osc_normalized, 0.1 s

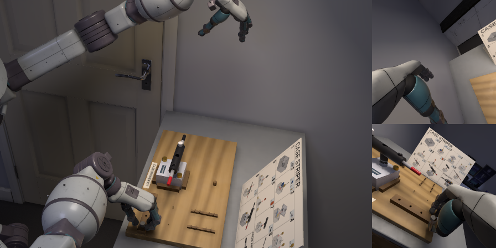R 630 -220 59, 8 -2 -100, 93 -35 9, 21, tips 21 37 153, 34 78 155, 9 79 154. L 940 195 477, -16 34 -93, -99 -4 16, 119, tips 21 14 152, 30 -130 154, 6 -130 154. Base. Camera 548 -1090 1157, 17 76 -63, 98 -17 6

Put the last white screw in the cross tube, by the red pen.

[0.000, 0.000, 0.000, 0.000, 0.000, 0.000, 0.67, 0.007, 0.008, 0.003, 0.000, -0.012, 0.000, 0.000, -0.009, 0.000, 0.000, 0.000, 0.000, 0.000, 0.000, 0.000, -1.00, 0.000, 0.000, 0.000, 0.000, 0.000, 0.000, 0.000, 0.000, 0.000, 0.000, 0.000, 0.000]
